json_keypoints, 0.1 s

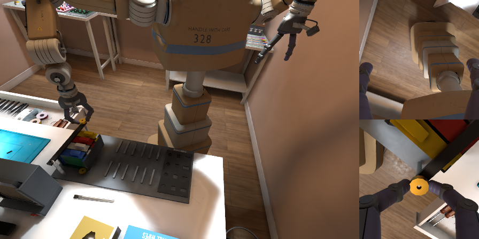R 89 -585 122, 0 1 -100, 13 -99 -1, 19, tips 0 -18 146, 0 17 147. L 281 144 438, 0 0 -100, 0 -100 0, 126, tips 0 75 146, 0 -74 147. Base. Camera 682 -431 689, -61 33 -72, 38 92 11
{"right": {"points": [88.7, -585.3, 241.5, 86.2, -565.3, 121.6, 91.4, -604.0, 121.4], "thumb": [0.0, -18.2, 145.7], "index": [0.0, 17.5, 146.7]}, "left": {"points": [281.5, 143.2, 558.0, 281.2, 70.5, 437.8, 281.3, 216.6, 438.2], "thumb": [0.0, 74.6, 146.0], "index": [0.0, -74.0, 146.6]}, "base": [0.0, 0.0, 0.000]}

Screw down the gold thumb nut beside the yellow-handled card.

{"right": {"points": [88.3, -586.0, 241.9, 85.8, -573.2, 121.9, 90.9, -597.2, 121.8], "thumb": [0.0, -14.2, 144.7], "index": [0.0, 10.5, 144.7]}, "left": {"points": [281.3, 143.5, 558.0, 281.1, 70.8, 437.8, 281.1, 216.9, 438.2]}, "base": [0.1, 0.1, 0.000]}
